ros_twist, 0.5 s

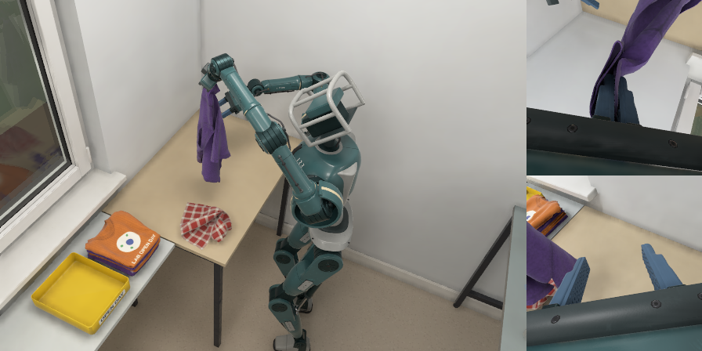R 508 -360 320, 77 36 -52, 43 -90 1, 66. L 496 -132 627, 33 -55 -77, 47 80 -37, 3. Base. Camera 191 1342 1649, 3 -71 -70, -99 -12 7

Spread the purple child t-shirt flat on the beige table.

right_twist: {linear: {x: 0.020, y: -0.003, z: 0.003}, angular: {x: 0.02, y: -0.03, z: 0.06}}
right_gripper: {position: 0.066}
left_twist: {linear: {x: -0.020, y: 0.006, z: -0.019}, angular: {x: -0.10, y: 0.37, z: 0.50}}
left_gripper: {position: 0.005}
cmd_vel: {linear: {x: 0.000, y: 0.000}, angular: {z: 0.000}}
